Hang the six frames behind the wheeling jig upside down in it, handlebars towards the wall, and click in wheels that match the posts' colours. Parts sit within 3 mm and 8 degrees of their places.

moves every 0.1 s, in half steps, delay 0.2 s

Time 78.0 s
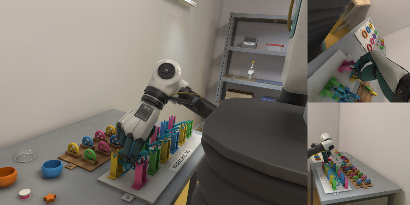C516 R495575381478596515462506408002t515539624i524557625m507555624r490542556l478542551e580556381

R502496498493500511500i499496499
R501496496493500511500l500500501
R501496496494500509500t500506499m500499500
R500498498496500507500
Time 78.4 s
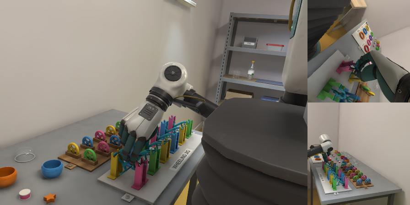C516 R495575381470595511462498408002t516539624i523557625m506555624r490543556l478542550e585555383

hold
R498498498
hold
hold
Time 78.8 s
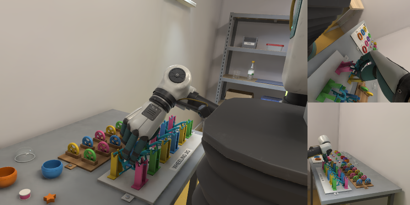C516 R495575381465593508462494408002t516539624i523557625m506555624r490543556l478542551e588555384

R498500498502498502500t499507497
R498500498503498505500t499509497
R498502500503496507500t499510496i499495498
R498500500504496509500i499494498m500499499
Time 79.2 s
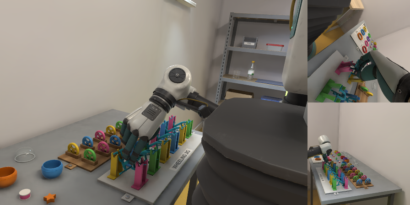C516 R495575381465593508462494408002t516539624i523557625m506554624r490543556l478542551e588555384

R496502499504496509500
R496500499504498509500
R498502500504498509500m500499500
R498500500504496509500
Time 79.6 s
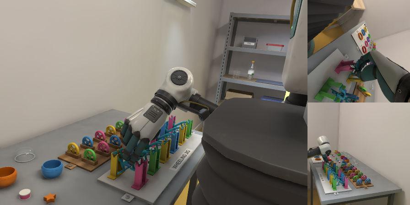C516 R494575381460591510465494407001t515539624i523557625m506554624r490543556l478542551e590555384

R498502500505496507500
R498502500505496507500
R498502500504496509500
R498500500504498509500
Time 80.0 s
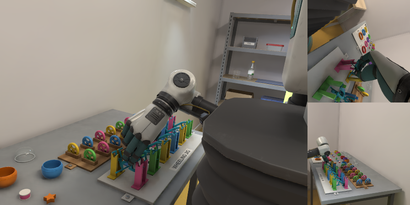C516 R494576381454588511467495406001t515539624i523557625m506554624r490543556l478542551e592555384

hold
hold
R498498498500498500500
Rt499507497i499495498m501500500l501500499
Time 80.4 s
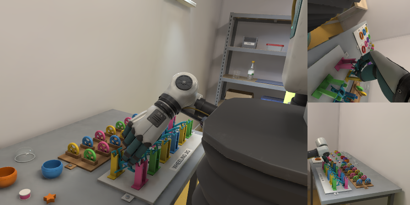C516 R494576382450586513468496405001t515539624i523557625m506554624r490543556l478542551e595554383

Rt499508497
Rt499509497i499494498m500499500
R498502498t498508498i500496499m499500500
R497508497t498506498m499501500
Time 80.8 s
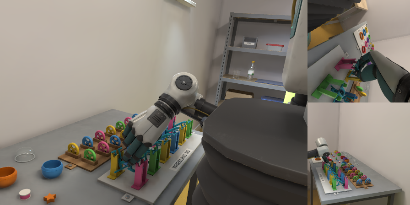C516 R494576382450585513469496405002t515539624i523557625m507554624r490543556l478542551e594554383

R496514499502498498500l500500501
R498518500t499508497m501500500
R498518500t500504499i500498499m500499500l500499500
Rt501500500i500501500m500499500l500500499
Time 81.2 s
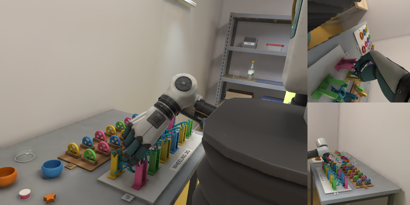C516 R493577382450585513469496405002t514538624i523556625m506555624r490543556l478542551e594554383

Rt501498500i500503500m499501500
Rt500497500i500505501m500504500
Rt500493500i500508500m500509500r500499502l501500501
Rt500492500i500505500r500500504l500499503
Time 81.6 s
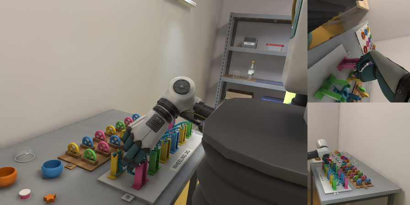C516 R493579382450586513469497405004t515537624i524557625m506556625r490543556l478542550e594555382

Rt500495500i500503500r500498506l501498506
Rr500499503l500498504
Rr500497504l501498504
Rr500498503l501499503
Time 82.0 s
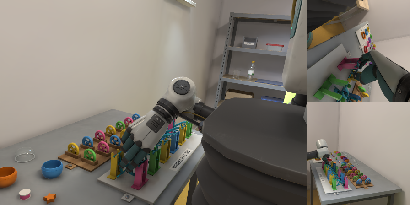C516 R493580382450586513470497405020t515529624i523564625m506564625r490542560l478541553e594555382

Rr500499503
Rr500500502l500500502
hold
Rr500501501l500500501
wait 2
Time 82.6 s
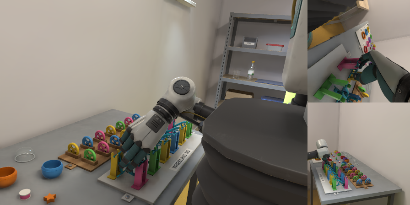C516 R493579382450586513470497405020t515529624i524565625m506564625r490540565l479539559e594555382

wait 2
R498464500
R495432505500500498500m500501500
R475418527498502491500t500504500i500498500m500499500
R456432552494506480500t500502500m500498500
R438460576490510471500t500503500m500498500
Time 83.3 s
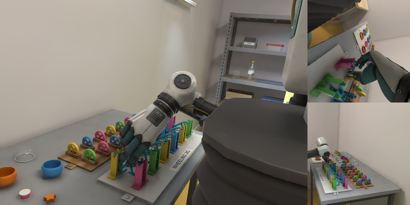C516 R493574382450586513470497405020t515529624i524565625m506565625r490541566l479539559e593554385

R429490587489514467500t500499500i500501500m500501500
R427516588489514465500t500499500i501500500m500500501
R430528585491512467500i501500500
R441530571494510474500i500499500m500499500
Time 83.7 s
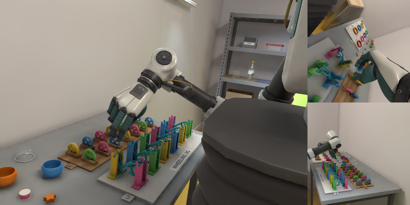C516 R485565393463592511465497406016t515532624i523563625m506563625r490541566l479539559e574551398

R457526554496508481500
R475516529499506487500
R489506512
R498500502
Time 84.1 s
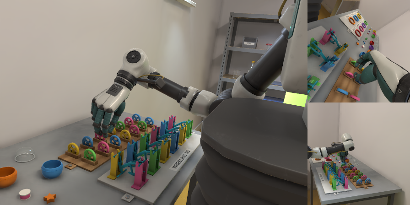C516 R472572410485599506457499410017t515531624i524563625m506563625r490541566l479539559e557544405

R500498498500500500500
R500498498
hold
hold
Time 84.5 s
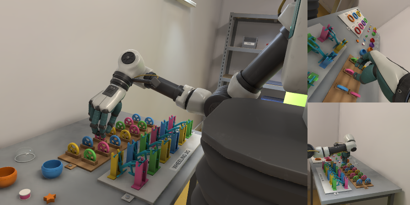C516 R471573412488599506456500410017t515531624i524562625m506563625r490541566l479539559e554543406

hold
hold
R503496497
hold
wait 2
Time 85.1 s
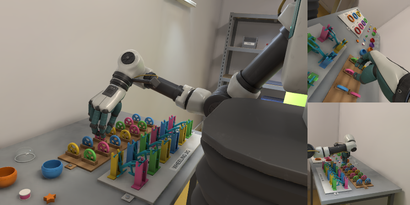C516 R471573412488599506456500410017t515531624i524562625m506563625r490541566l479539559e554543406

R501512496
R501528496t500504500i500496500m500495500
R503538497
R502534498502502502500t500504500i500495500
R500520498t500504500i500495500m500495500
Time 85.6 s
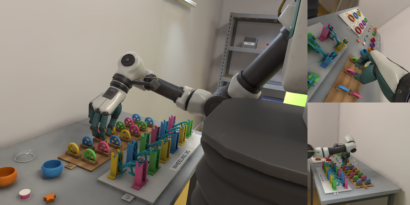C516 R471576411488599506456500410016t515531624i524562625m506562625r490541566l479539559e555543405

R501508496t500504500i500495500m500495500
Rt500504500i500495500
Rt500501500i500499500m500499500
Rt501508497i499497498m500497498
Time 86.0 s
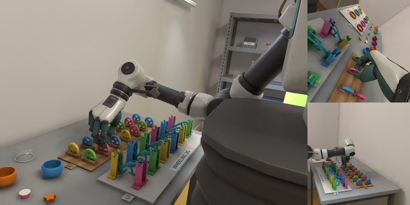C516 R471581411487599506455500411005t515536624i524556626m506556625r490541566l479539559e556544404

Rt502515494i498494497m500494496r500500497l500500498
Rt502519493i498492497m500492496l501500497
Rt502517494i498491497
Rm499492496r500500497l501501497
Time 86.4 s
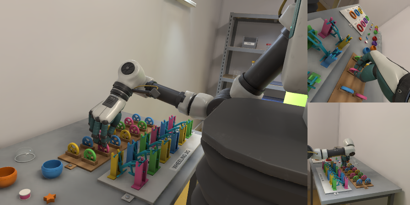C516 R471581411487599507455500411003t515537624i524555625m506555625r490541565l479539559e556544404

hold
Rr500500497l500500498
R502478498r500500497l500500498
R502444498
